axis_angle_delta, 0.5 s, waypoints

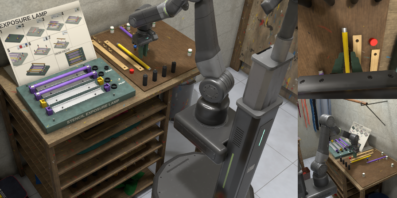R 489 65 77, 0 0 -100, -3 100 0, 17. Base. Camera -714 1057 1135, 57 -50 -65, -62 -78 5

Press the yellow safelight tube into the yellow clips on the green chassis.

position: 0.0 -0.3 -0.4; rotation: -0.55 -0.12 -0.83 0.7
base: 0.0 0.0 0.0
